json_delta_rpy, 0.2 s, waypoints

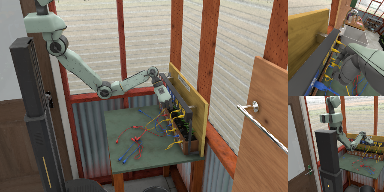R 748 -160 261, 33 8 -94, -2 -99 -10, 0, tips 22 43 129, 25 67 131, 8 53 76, -13 52 67. Base. Camera 287 -1622 1121, 17 88 -45, 98 -20 -2

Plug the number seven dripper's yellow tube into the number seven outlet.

{"arm": {"position": {"x": 5.5, "y": 2.1, "z": -2.1}, "thumb": {"thumb_x": 3.2, "thumb_y": 22.8, "thumb_z": -13.5}, "index": {"index_x": 4.1, "index_y": -22.2, "index_z": -16.1}, "middle": {"middle_x": 0.0, "middle_y": 0.0, "middle_z": -0.1}, "ring": {"ring_x": 0.0, "ring_y": 0.1, "ring_z": 0.0}}, "base": {"forward": -0.1, "left": 0.0, "turn_left": 0.0}}
